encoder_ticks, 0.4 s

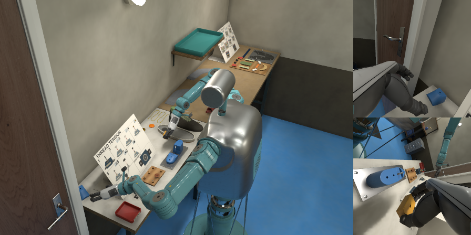R joints 106 57 -121 120 91 -22 -54, 446 -146 110, 45 8 -89, -19 98 -1, 48, tips 15 14 124, 21 77 125, 4 78 125. L joints 56 80 -78 115 -2 -56 165, 540 441 127, 76 -25 -60, -34 -94 -3, 78, tips 15 0 124, 21 -93 126, 4 -93 125. Torso joints 296. Base. Camera -251 1302 1405, 32 -74 -59, -91 -41 2
3250,2691,668,3414,3083,1793,1436,48,15,14,124,21,77,125,4,78,125,2681,2955,1166,3357,2030,1405,3924,78,15,0,124,21,-93,126,4,-93,125,296,0,0,2048

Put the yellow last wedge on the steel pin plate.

3151,2682,815,3337,3403,1598,960,34,17,41,119,21,59,122,4,67,123,2681,2954,1166,3356,2031,1406,3924,78,15,0,124,21,-93,126,4,-93,125,296,0,0,2048
